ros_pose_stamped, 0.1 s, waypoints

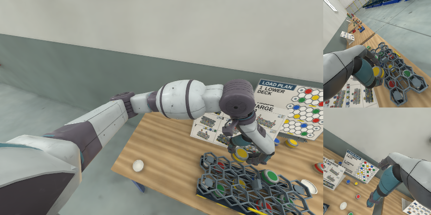R 566 -635 620, 0 0 -100, 100 0 0, 119, tips 21 -14 152, 30 130 154, 6 130 155. L 401 -199 240, 0 1 -100, 13 99 1, 41, tips 21 -28 153, 33 -89 154, 8 -90 154. Base. Head 20 46. Camera 134 27 676, 65 24 -72, 34 -94 0
right_pose: {position: {x: 0.5657, y: -0.6349, z: 0.6198}, orientation: {x: -0.707, y: -0.708, z: 0.000, w: 0.002}}
right_gripper: {position: 0.1190}
right_thumb: {thumb_x: 0.0213, thumb_y: -0.0136, thumb_z: 0.1519}
right_index: {index_x: 0.0300, index_y: 0.1296, index_z: 0.1536}
right_middle: {middle_x: 0.0057, middle_y: 0.1303, middle_z: 0.1545}
left_pose: {position: {x: 0.4011, y: -0.1986, z: 0.2404}, orientation: {x: 0.064, y: 0.998, z: 0.004, w: 0.002}}
left_gripper: {position: 0.0412}
left_thumb: {thumb_x: 0.0210, thumb_y: -0.0278, thumb_z: 0.1530}
left_index: {index_x: 0.0334, index_y: -0.0888, index_z: 0.1543}
left_middle: {middle_x: 0.0085, middle_y: -0.0899, middle_z: 0.1543}
base: {forward: 0.0000, left: 0.0000, turn_left: 0.000}
head: {pan: 0.347, tilt: 0.803}

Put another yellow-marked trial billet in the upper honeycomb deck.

right_pose: {position: {x: 0.5660, y: -0.6348, z: 0.6191}, orientation: {x: -0.707, y: -0.707, z: 0.000, w: 0.001}}
right_thumb: {thumb_x: 0.0212, thumb_y: -0.0135, thumb_z: 0.1519}
left_pose: {position: {x: 0.3330, y: -0.2262, z: 0.2072}, orientation: {x: 0.081, y: 0.997, z: 0.000, w: 0.002}}
left_gripper: {position: 0.0267}
left_thumb: {thumb_x: 0.0212, thumb_y: -0.0528, thumb_z: 0.1461}
left_index: {index_x: 0.0320, index_y: -0.0764, index_z: 0.1515}
left_middle: {middle_x: 0.0092, middle_y: -0.0768, middle_z: 0.1502}
base: {forward: 0.0000, left: 0.0001, turn_left: 0.000}
head: {pan: 0.343, tilt: 0.803}
